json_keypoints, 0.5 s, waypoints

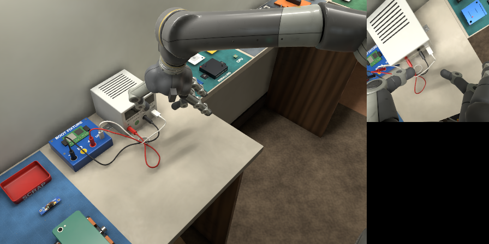R 712 -60 115, 29 -3 -96, -61 -78 -16, 59, tips 0 -42 166, 30 125 157, 0 40 169, -30 125 157. Camera 251 394 754, 43 -52 -74, -77 -64 0
{"arm": {"points": [676.7, -56.0, 229.6, 735.7, -29.2, 121.1, 687.4, -91.0, 108.6], "thumb": [0.0, -42.2, 166.3], "index": [30.3, 124.6, 156.6], "middle": [0.0, 40.4, 169.0], "ring": [-30.3, 124.6, 156.8]}}

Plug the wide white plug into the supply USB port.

{"arm": {"points": [652.0, -30.6, 256.5, 733.4, -23.5, 159.8, 660.5, -42.5, 130.7], "thumb": [0.0, -43.3, 166.7], "index": [30.3, 124.7, 156.6], "middle": [0.0, 40.7, 169.1], "ring": [-30.3, 124.5, 157.0]}}
